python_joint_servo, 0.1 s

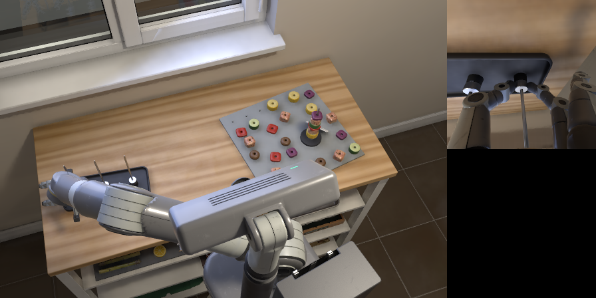R joints -61 58 -29 86 -4 25 -31, 652 403 879, 48 -4 -88, 29 95 11, 20, tips 0 -23 175, 30 107 171, 0 20 178, -30 112 167. Torso joints 815. Base. Camera -228 314 2266, 48 -26 -84, -48 -88 0
arm.servo_j([-1.073, 1.013, -0.499, 1.499, -0.068, 0.440, -0.541])
arm.gripper.move(0.020)
arm.move_thumb(0.000, -0.023, 0.175)
arm.move_index(0.030, 0.107, 0.171)
arm.move_middle(0.000, 0.020, 0.178)
arm.move_ring(-0.030, 0.112, 0.167)
torso.move(0.815)
base.move(0.000, 0.000, 0.000)

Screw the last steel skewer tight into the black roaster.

arm.servo_j([-1.133, 1.080, -0.589, 1.407, -0.050, 0.609, -0.409])
arm.gripper.move(0.005)
arm.move_thumb(0.000, -0.005, 0.168)
arm.move_index(0.030, 0.109, 0.169)
arm.move_middle(0.000, -0.009, 0.164)
arm.move_ring(-0.030, 0.103, 0.172)
